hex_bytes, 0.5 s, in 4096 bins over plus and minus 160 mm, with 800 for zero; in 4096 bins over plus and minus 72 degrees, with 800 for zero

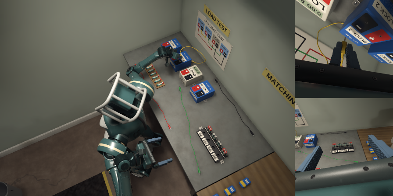R -8 1003 285, 88 31 35, 41 -15 -90, 110. L 143 1304 1106, 65 69 31, -65 29 70, 13. Base. Camera 1471, -8 87 49, 100 9 0

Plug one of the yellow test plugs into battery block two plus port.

8008008008008008000007FCB7982A7057B0971FFF800800800
